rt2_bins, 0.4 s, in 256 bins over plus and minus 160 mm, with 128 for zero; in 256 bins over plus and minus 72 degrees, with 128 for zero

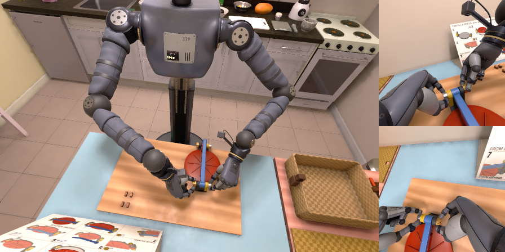R 533 93 73, -45 67 -59, 77 -4 -64, 6, tips 13 32 124, 17 60 123, 7 45 62, -10 43 56, -22 42 51. L 531 166 74, 19 -51 -84, -97 4 -25, 6, tips 16 -32 124, 15 -61 125, 7 -45 63, -10 -43 56, -22 -42 51. Camera 811 55 770, -64 1 -77, -5 100 5

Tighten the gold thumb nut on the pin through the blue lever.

0 129 124 129 128 128 128 223 124 106 134 126 144 133 128 128 128 128 128 128 128 128 128 128 131 130 128 128 128 225 128 138 130 127 119 130 128 128 128 128 128 128 128 128 128
